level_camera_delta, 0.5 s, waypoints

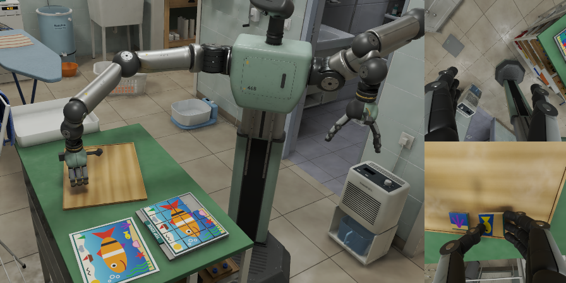R -444 946 1264, -4 99 12, 38 12 -92, 32, tips 0 -27 145, 23 24 147, 0 24 147, -23 24 147. L 491 621 1106, 0 100 0, -98 0 20, 126, tips 0 76 145, 23 -74 147, 0 -74 147, -23 -74 147. Base. Camera 1003, 4 51 86, 100 -7 0

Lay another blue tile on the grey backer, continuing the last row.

R632486477499441495485t500515496i500494499m500493498r500493498 L501500500500500500500 B500500500
